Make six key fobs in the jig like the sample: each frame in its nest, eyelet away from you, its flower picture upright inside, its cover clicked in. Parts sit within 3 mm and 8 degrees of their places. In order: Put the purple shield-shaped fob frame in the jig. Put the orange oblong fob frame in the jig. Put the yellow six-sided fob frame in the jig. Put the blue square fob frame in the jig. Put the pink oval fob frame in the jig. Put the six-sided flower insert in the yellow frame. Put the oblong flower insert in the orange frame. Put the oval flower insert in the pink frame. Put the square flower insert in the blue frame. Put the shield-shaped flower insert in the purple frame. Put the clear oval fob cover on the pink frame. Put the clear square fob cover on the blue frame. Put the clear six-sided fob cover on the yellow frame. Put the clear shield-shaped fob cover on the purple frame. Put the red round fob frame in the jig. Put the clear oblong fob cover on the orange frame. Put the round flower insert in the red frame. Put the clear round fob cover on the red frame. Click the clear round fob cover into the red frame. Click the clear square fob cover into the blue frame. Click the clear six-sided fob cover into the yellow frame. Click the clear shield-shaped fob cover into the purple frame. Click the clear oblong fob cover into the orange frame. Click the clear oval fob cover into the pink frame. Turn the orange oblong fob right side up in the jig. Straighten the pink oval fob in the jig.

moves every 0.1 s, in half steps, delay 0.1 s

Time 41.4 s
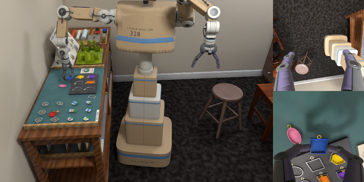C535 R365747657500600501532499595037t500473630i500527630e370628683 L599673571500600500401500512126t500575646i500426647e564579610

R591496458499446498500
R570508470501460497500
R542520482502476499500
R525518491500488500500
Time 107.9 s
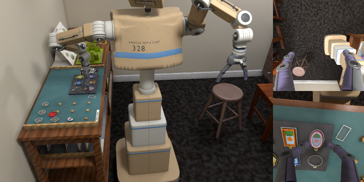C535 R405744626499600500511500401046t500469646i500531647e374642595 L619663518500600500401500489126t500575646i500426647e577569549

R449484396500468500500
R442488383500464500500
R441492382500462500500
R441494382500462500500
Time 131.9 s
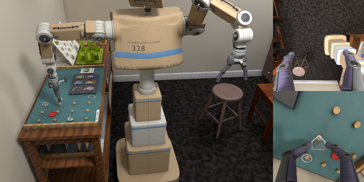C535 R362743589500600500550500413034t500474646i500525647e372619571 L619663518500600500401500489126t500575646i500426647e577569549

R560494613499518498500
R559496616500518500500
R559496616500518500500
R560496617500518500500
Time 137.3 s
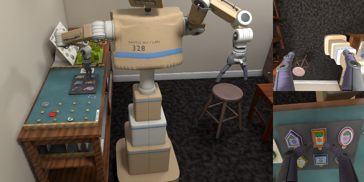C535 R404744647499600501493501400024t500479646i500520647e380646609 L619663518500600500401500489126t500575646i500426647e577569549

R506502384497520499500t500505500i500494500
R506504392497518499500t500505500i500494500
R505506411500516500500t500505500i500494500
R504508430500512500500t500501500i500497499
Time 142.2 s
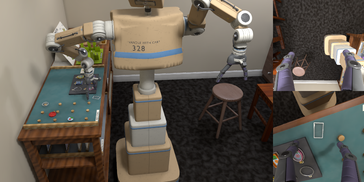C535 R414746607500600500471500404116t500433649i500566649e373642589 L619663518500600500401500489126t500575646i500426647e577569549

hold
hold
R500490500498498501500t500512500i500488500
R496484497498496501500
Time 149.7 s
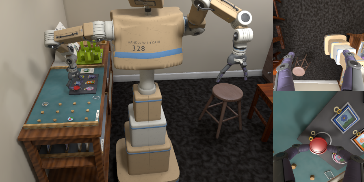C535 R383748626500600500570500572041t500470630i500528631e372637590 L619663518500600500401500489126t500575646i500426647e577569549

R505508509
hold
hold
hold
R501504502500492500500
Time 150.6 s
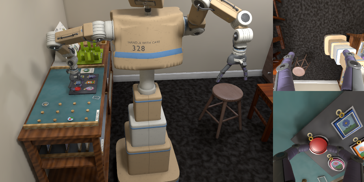C535 R384752627500600500562500578041t500470630i500528631e374641593 L619663518500600500401500489126t500575646i500426647e577569549

hold
hold
Rt500502500i500497499
R503498501500498500500t500501500i500499500
Rt500498500i500502500
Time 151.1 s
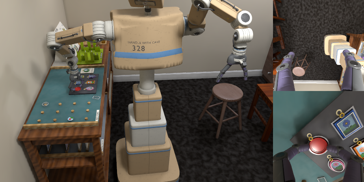C535 R384753627500600500562500578041t500470630i500527631e374641594 L619663518500600500401500489126t500575646i500426647e577569549

R501498502t500495501i500505500
hold
Rt500498500
R503490501500504500500
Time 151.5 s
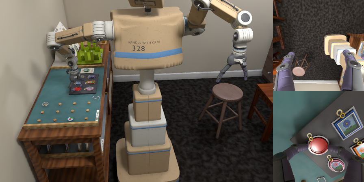C535 R384753627500600500561500579048t500466631i500531631e374641594 L619663518500600500401500489126t500575646i500426647e577569549

R506476499500510500500
R513468495500522500500t500501500
R520472491500538500500
R527480488498554501500
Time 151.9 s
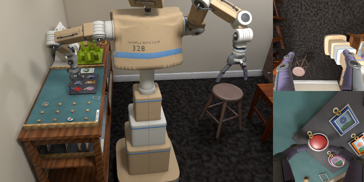C535 R385749627500600500568499573049t500466631i500532631e373638592 L619663518500600500401500489126t500575646i500426647e577569549

R534486484498568501500
R537490480500574500500
R539492479500578500500
R539494479500576500500
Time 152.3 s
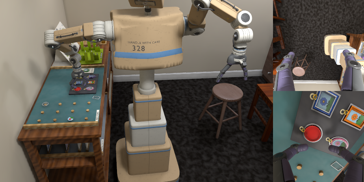C535 R392746623500600500594500534049t500467631i500532631e372637590 L619663518500600500401500489126t500575646i500426647e577569549

R540496481500578500500
R540498481499578498500
R540498481499578498500
R541498478500580500500
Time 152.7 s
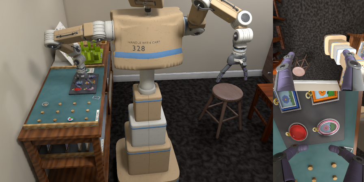C535 R400746618500600500598500479049t500467631i500532631e372637590 L619663518500600500401500489126t500575646i500426647e577569549

R539500479500578500500
R539502479498578501500
R539504479498576501500
R540504481500578500500
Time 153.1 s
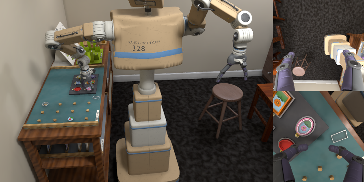C535 R408746613500600500569501428049t500467631i500532631e373639591 L619663518500600500401500489126t500575646i500426647e577569549

R540504481500580500500
R540506481500576500500
R537508480499572498500
R532510483498564501500e506524503
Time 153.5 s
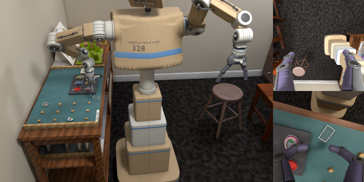C535 R416747609500600501519501402049t500467631i500532631e374643593 L619663518500600500401500489126t500575646i500426647e577569549

R525510487500554500500
R522514490500540500500
R513520495500526500500
R508518498500516500500
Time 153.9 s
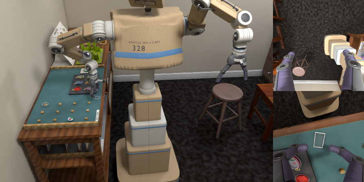C535 R422750605500600501479500402049t500467631i500532631e376648594 L619663518500600500401500489126t500575646i500426647e577569549

hold
hold
R501498502
hold
R501504502t500505499i500495500
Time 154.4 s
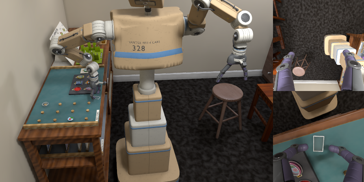C535 R422753605500600501472501404049t500467631i500532631e377649595 L619663518500600500401500489126t500575646i500426647e577569549

R501514502
R501518502497498499500t500504499
R501514502t500502500i500499500
Rt500504499i500497498
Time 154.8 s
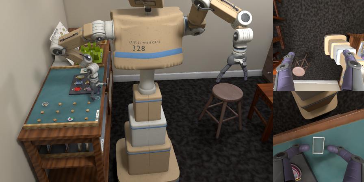C535 R422756605500600500473500404040t500471630i500528631e378651595 L619663518500600500401500489126t500575646i500426647e577569549

R501500502t500501500i500499500
Rt500502499i500496499
Rt500502499i500494499
Rt500503499
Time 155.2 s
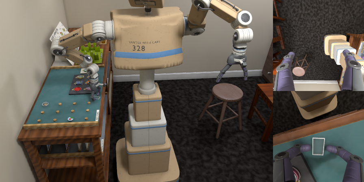C535 R422757605500600500473500404035t500474629i500526630e378651595 L619663518500600500401500489126t500575646i500426647e577569549

Rt500503501i500496501
Rt500503501i500497501
Ri500496501
Rt500503500i500496500
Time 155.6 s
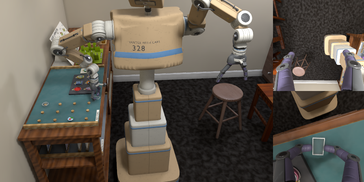C535 R422757605500600500473500404026t500477630i500521630e378651595 L619663518500600500401500489126t500575646i500426647e577569549

Rt500503500i500495500
Rt500499500i500500501
Rt500500499i500498499
hold
R501496502t500502500i500497499
R503488501
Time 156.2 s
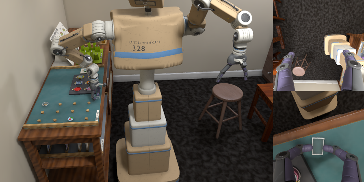C535 R422757605500600500473500404023t500478630i500518630e378651595 L619663518500600500401500489126t500575646i500426647e577569549

R500476504
R498466510
R493462529500494500500
R483462557500488500500
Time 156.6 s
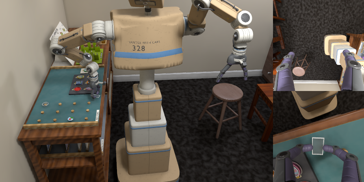C535 R422753605500600500473500404023t500478630i500518631e377649595 L619663518500600500401500489126t500575646i500426647e577569549

R469468587498482501500
R461478609498476501500
R459486619499474503500e510502540
R459492619501474502500e515508542
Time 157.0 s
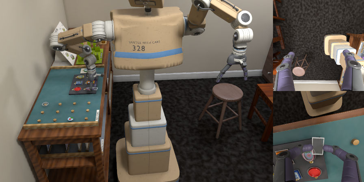C535 R416746622500600500485500401023t500478630i500518631e376645601 L619663518500600500401500489126t500575646i500426647e577569549

R464498603500478500500e518510542
R470504588500482500500e519510540
R478512566501486502500e520520528
R488520541501492502500e517524516
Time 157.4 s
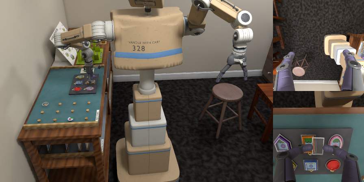C535 R408746644501600499502499400023t500478630i500518631e380647610 L619663518500600500401500489126t500575646i500426647e577569549

R494518519501496502500
R498508510
hold
hold
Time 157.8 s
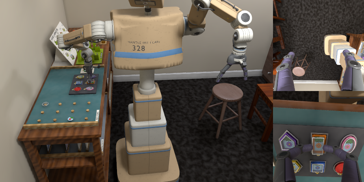C535 R406750650500600500507500400023t500478630i500518631e383650613 L619663518500600500401500489126t500575646i500426647e577569549

R502498499
R502502499
R501506497
R499506498
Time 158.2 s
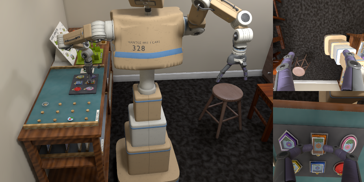C535 R406750650500600500507500400023t500478630i500518631e383650612 L619663518500600500401500489126t500575646i500426647e577569549

R500504500
R500502500
hold
hold
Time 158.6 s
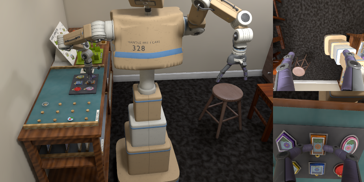C535 R406752650500600500507500400023t500478630i500518631e383651612 L619663518500600500401500489126t500575646i500426647e577569549

hold
Rt500501499i500499500
Rt500500499i500499500
Rt500498500i500502500
Rt500496501i500504500
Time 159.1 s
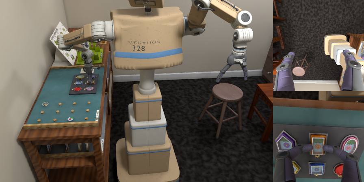C535 R405752649500600500507500400023t500478630i500518631e383651612 L619663518500600500401500489126t500575646i500426647e577569549

Rt500497501i500505500
Rt500499500
hold
hold
R503486501
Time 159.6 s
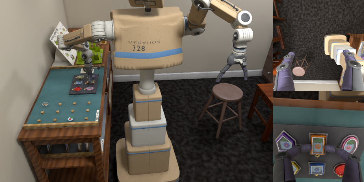C535 R405752649500600500507500400030t500476630i500523631e383651612 L619663518500600500401500489126t500575646i500426647e577569549

R503468501
R501456502
R501454502
R501464502
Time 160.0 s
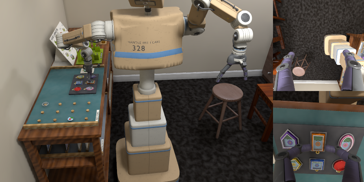C535 R406746649500600500507500400031t500476630i500523631e381648611 L619663518500600500401500489126t500575646i500426647e577569549

hold
R501494502
hold
hold
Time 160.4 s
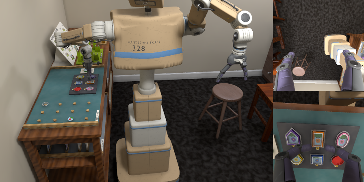C535 R405742649500600500507500400031t500476630i500523631e380646611 L619663518500600500401500489126t500575646i500426647e577569549

Rt500499502i500502502
Rt500488510i500513510
Rt500472516i500531516
Rt500458514i500540514
Rt500461506i500535507
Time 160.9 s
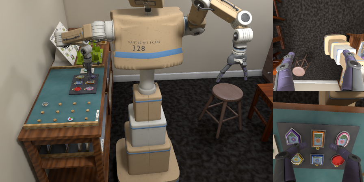C535 R405742649500600500507500400068t500458644i500542644e380646611 L619663518500600500401500489126t500575646i500426647e577569549

Ri500525500
hold
hold
hold
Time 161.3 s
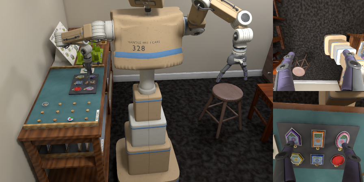C535 R405742649500600500507500400126t500426646i500573647e380646611 L619663518500600500401500489126t500575646i500426647e577569549

R500496491t500512500i500488500
R499494480500498500500t500513500
R496494468500494500500i500489500
R494496455500490500500t500507499i500490499
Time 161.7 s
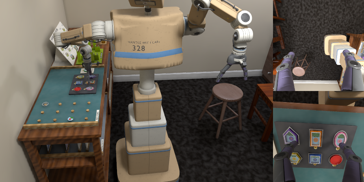C535 R405742647500600500508500400110t500437647i500563647e379645610 L619663518500600500401500489126t500575646i500426647e577569549

R492498443500488500500t500506500i500489500
R491496432500486500500t500506500i500489500
R489496424499484498500t500506500i500488500
R487498416499484498500t500507500i500488500
